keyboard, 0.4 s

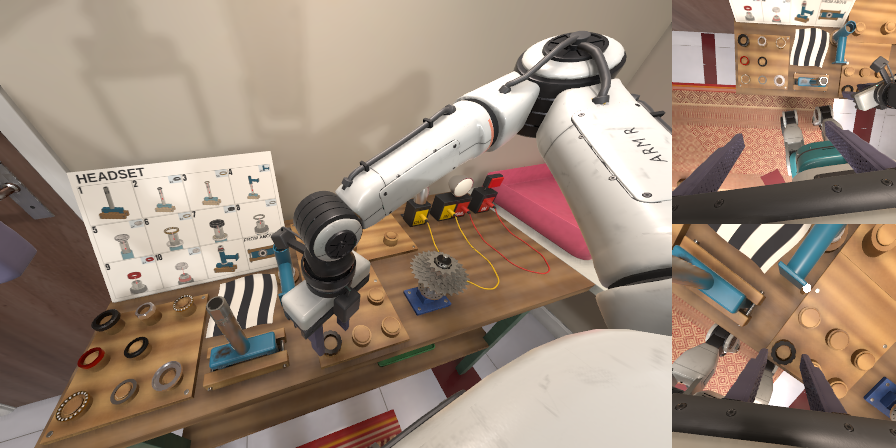R -9 419 190, 0 100 0, 71 0 71, 52. L -244 90 52, 0 100 0, 89 0 46, 128. Base. Camera 475, 0 64 77, 100 0 0

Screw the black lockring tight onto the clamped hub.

R> a2 f8 w1 e10
